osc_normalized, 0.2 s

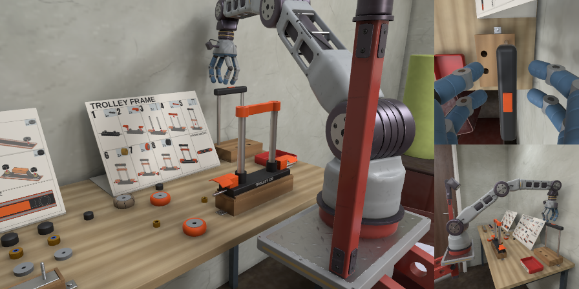R 976 -210 302, 0 9 -100, 100 0 0, 48, tips 18 -32 146, 18 32 146, -18 32 146, -18 -32 147. Base. Camera 14 660 426, 72 -63 -28, -66 -75 0

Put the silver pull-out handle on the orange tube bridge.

[0.000, -0.001, -0.039, -0.008, -0.009, 0.000, 0.24, 0.000, 0.000, 0.000, 0.000, 0.000, 0.000, 0.000, 0.000, 0.000, 0.000, 0.000, 0.000, 0.000, 0.000, 0.000]
